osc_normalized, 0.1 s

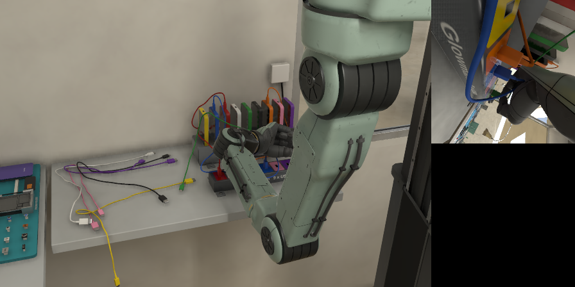R 12 -565 924, -96 2 -27, 0 -100 -5, 0, tips 23 48 130, 25 62 131, 8 54 76, -14 52 68. Camera 285 672 1612, -2 -88 -47, -100 2 -1

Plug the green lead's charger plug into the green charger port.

[0.001, 0.003, -0.001, 0.000, 0.000, 0.000, 1.00, 0.000, 0.007, -0.006, 0.000, -0.006, -0.006, 0.000, 0.000, 0.000, 0.000, 0.000, 0.000]
